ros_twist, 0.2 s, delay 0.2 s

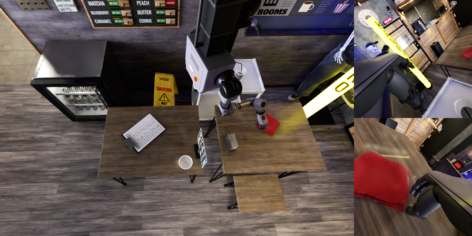R 438 -333 777, -7 -5 -100, 15 -99 3, 33, tips 15 23 124, 23 71 125, 5 71 125, -13 72 122, -33 72 110. L 579 301 1164, 26 -27 -93, -66 66 -37, 94, tips 15 8 124, 25 -101 125, 5 -102 126, -16 -101 122, -39 -98 105. Base. Camera -472 -681 2200, 17 41 -90, 93 -36 2

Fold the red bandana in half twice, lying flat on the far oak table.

right_twist: {linear: {x: 0.003, y: 0.000, z: -0.010}, angular: {x: -0.02, y: -0.03, z: 0.00}}
right_gripper: {position: 0.033}
right_thumb: {thumb_x: 0.000, thumb_y: 0.000, thumb_z: 0.000}
right_index: {index_x: 0.000, index_y: 0.000, index_z: 0.000}
right_middle: {middle_x: 0.000, middle_y: 0.000, middle_z: 0.000}
right_ring: {ring_x: 0.000, ring_y: 0.000, ring_z: 0.000}
right_little: {little_x: 0.000, little_y: 0.000, little_z: 0.000}
left_twist: {linear: {x: 0.000, y: 0.000, z: 0.000}, angular: {x: 0.00, y: 0.00, z: 0.00}}
left_gripper: {position: 0.094}
left_thumb: {thumb_x: 0.000, thumb_y: 0.000, thumb_z: 0.000}
left_index: {index_x: 0.000, index_y: 0.000, index_z: 0.000}
left_middle: {middle_x: 0.000, middle_y: 0.000, middle_z: 0.000}
left_ring: {ring_x: 0.000, ring_y: 0.000, ring_z: 0.000}
left_little: {little_x: 0.000, little_y: 0.000, little_z: 0.000}
cmd_vel: {linear: {x: 0.000, y: 0.000}, angular: {z: 0.00}}
